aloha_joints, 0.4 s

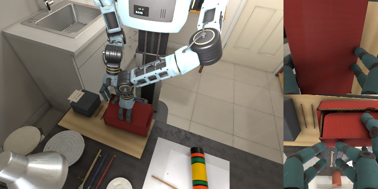R joints -14 -6 -22 125 -19 -95 -71, 383 -118 180, 34 -3 -94, 9 100 0, 17, tips 18 -17 131, 19 16 131, -19 17 131, -19 -16 131. L joints 80 2 -117 78 90 -62 -108, 393 -31 125, -9 1 -100, 99 -9 -9, 88, tips 19 52 132, 19 -52 131, -19 -52 131, -19 50 131. Torso joints 820. Base. Camera 827 102 785, -64 -11 -76, -21 98 4
[1.389, 0.041, -2.050, 1.363, 1.577, -1.088, -1.892, 0.79, 0.019, 0.052, 0.132, 0.019, -0.052, 0.131, -0.019, -0.052, 0.131, -0.019, 0.050, 0.131, -0.250, -0.111, -0.391, 2.189, -0.335, -1.654, -1.239, 0.15, 0.018, -0.017, 0.131, 0.019, 0.016, 0.131, -0.019, 0.017, 0.131, -0.019, -0.016, 0.131, 0.820, 0.000, 0.000, 0.000]

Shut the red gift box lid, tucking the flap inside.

[1.411, 0.040, -2.097, 1.427, 1.495, -1.032, -1.788, 0.67, 0.019, 0.048, 0.132, 0.019, -0.043, 0.132, -0.019, -0.042, 0.132, -0.019, 0.043, 0.132, -0.273, -0.102, -0.396, 2.186, -0.336, -1.632, -1.229, 0.17, 0.018, -0.017, 0.131, 0.019, 0.018, 0.132, -0.019, 0.017, 0.131, -0.019, -0.016, 0.131, 0.820, 0.000, 0.000, 0.000]
